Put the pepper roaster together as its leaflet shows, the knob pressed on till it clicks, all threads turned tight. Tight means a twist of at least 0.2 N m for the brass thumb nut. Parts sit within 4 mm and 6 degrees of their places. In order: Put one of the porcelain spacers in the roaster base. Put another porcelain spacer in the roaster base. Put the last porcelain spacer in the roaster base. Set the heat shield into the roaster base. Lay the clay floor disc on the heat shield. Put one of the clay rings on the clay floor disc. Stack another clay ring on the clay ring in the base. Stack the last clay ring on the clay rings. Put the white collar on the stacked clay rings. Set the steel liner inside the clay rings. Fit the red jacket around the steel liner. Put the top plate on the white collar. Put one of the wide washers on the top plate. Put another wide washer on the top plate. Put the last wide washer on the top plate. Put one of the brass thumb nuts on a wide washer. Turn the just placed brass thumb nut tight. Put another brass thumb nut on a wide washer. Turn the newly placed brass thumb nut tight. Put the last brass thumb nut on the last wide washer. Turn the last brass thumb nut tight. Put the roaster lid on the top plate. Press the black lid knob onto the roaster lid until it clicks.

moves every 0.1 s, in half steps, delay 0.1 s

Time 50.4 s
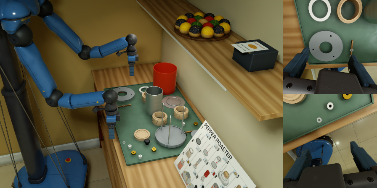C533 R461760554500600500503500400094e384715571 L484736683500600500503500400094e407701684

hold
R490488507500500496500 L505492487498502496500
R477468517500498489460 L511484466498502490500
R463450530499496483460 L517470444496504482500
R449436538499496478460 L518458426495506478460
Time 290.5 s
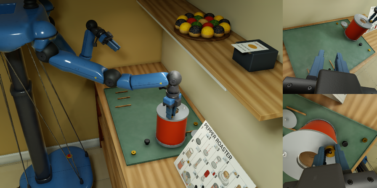C533 R539732554500600501438500422024e462684572 L462696686575555462463487408028e389738703

hold
hold
R497500499500518500500
R497500499500534500500
R497500499500528500500
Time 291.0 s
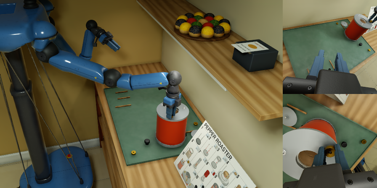C533 R539732554500600501435500424024e462685572 L462696686575555462463487408028e389738703

hold
hold
R499500498500504500511
hold
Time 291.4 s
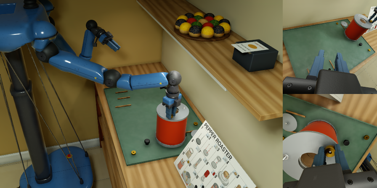C533 R539732554500600501428501431024e462685572 L462696686575555462463487408028e389738703

hold
hold
hold
hold
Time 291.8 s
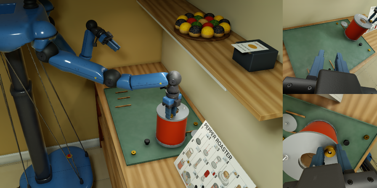C533 R539732554500600501427500431035e462685572 L462696686575555462463487408028e389738703

R499494503500502500500
R499478503
R498464496
R490462478
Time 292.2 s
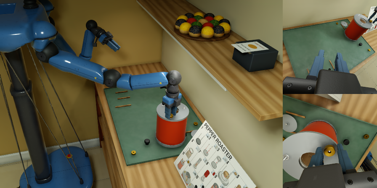C533 R539730554500600501426500432035e462684572 L462696685575555462463487408028e389738703

R480472461500500500509
R474494446
R468518442499498498500
R464546453
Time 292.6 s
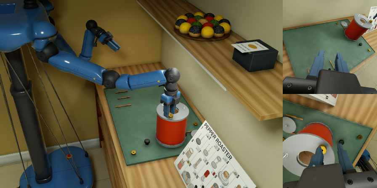C533 R536725547500600500426501432035e461685568 L462696686575554462463487408028e389738703

R458570470
R453584488500498500500
R445590500
R439590510
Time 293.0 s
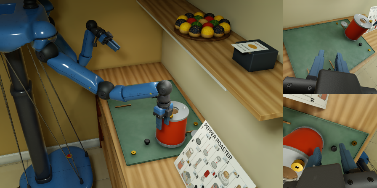C533 R526739539501600500427501431044e453701565 L462696685575555462463487408028e389738703

R434588514
R433582517498498501500
R433576517499498503500
R443560514
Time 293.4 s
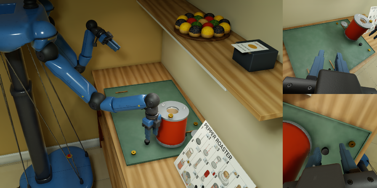C533 R512759542501600500428501431044e439721569 L462696685575555462463487408028e389738703

R457542511
R476522506
hold
hold
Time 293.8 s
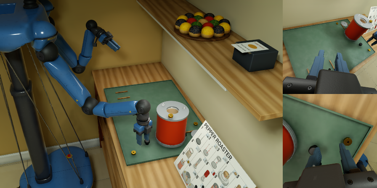C533 R503768544501600500428500430044e430729572 L462696685575555462463487408028e389738703

hold
hold
R501500502
hold
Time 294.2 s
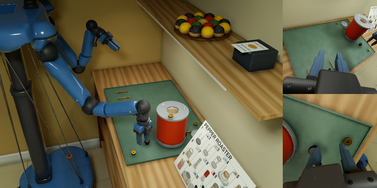C533 R503769544500600500428500430044e430729572 L462696685575555462463487408028e389738703

hold
R502500499
hold
hold
R498494501 L500494500
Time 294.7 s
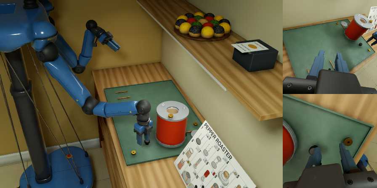C533 R503769545500600500428500430044e430729572 L462696685575555462463487408028e389738703

R498482501e500482500 L500482500e500482500
R500466500e502462499 L498466501e497466499
R500454500e502454499 L498454501e500456500
R498450501e502456499 L497450499e507454501
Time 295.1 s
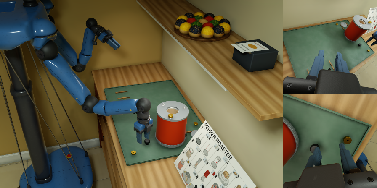C533 R503765545500600500428500430044e431725572 L462692685575555462463487408028e389734703

R498452501e502458499 L500452500e504456500
R500464500e500458500 L500464500e495462498
R500480500e499470498 L500480500e488476499
hold
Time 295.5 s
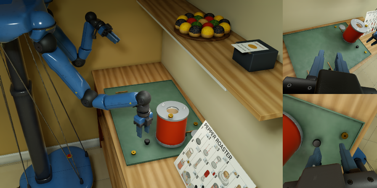C533 R503755545500600500428500430044e431716572 L462682685575555462463487408028e390724703

hold
hold
hold
R485520491500498500500
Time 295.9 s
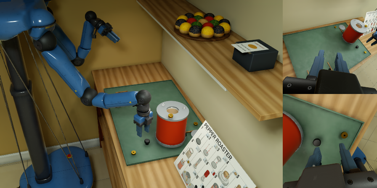C533 R503754545500600500428500430044e430714572 L462681685575555462463487408028e389723703

R469546483
R456566476
R451574474
R457566477500498500500
